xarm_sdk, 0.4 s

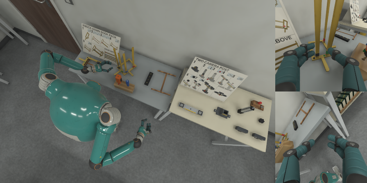R 120 -469 75, 81 -6 -58, -46 -69 -56, 34, tips 0 -26 145, 12 25 146, -12 25 146. L 459 60 136, 68 -68 -27, -71 -71 1, 34, tips 0 26 145, 12 -25 146, -12 -25 147. Base. Camera -48 -442 1295, 31 13 -94, 41 -91 1
right.set_servo_cartesian([120.2, -468.5, 74.5, -135.9, -36.2, -63.2])
right.set_gripper_position(227)
right.move_thumb(0.0, -25.5, 144.9)
right.move_index(11.5, 25.3, 146.5)
right.move_middle(-11.5, 25.1, 146.5)
left.set_servo_cartesian([459.1, 60.3, 135.7, 178.2, -74.3, -43.3])
left.set_gripper_position(230)
left.move_thumb(0.0, 26.2, 145.2)
left.move_index(11.5, -24.9, 146.4)
left.move_middle(-11.5, -25.0, 146.9)
base.move(0.0, 0.0, 0.0)

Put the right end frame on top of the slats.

right.set_servo_cartesian([120.0, -468.5, 74.4, -136.0, -36.2, -63.2])
right.set_gripper_position(228)
right.move_thumb(0.0, -25.7, 145.0)
right.move_index(11.5, 25.4, 146.4)
right.move_middle(-11.5, 24.3, 146.6)
left.set_servo_cartesian([455.3, 111.4, 149.7, 176.7, -63.6, -56.3])
left.set_gripper_position(229)
left.move_index(11.5, -24.1, 146.1)
left.move_middle(-11.5, -24.2, 146.9)
base.move(0.1, -0.1, 0.0)
